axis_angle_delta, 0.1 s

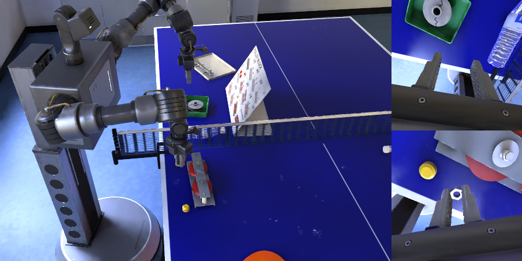R 421 -18 61, 0 0 -100, 82 -57 0, 16. L 399 380 232, 0 0 -100, 26 -96 0, 44. Camera 657 -1144 1160, -11 77 -63, 99 14 -1

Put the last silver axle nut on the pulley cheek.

right position: 1.6 0.0 2.7; rotation: 0.00 0.00 1.00 25.5; gripper: 0.9
left position: 0.0 0.0 0.0; rotation: -0.26 -0.80 0.54 0.1
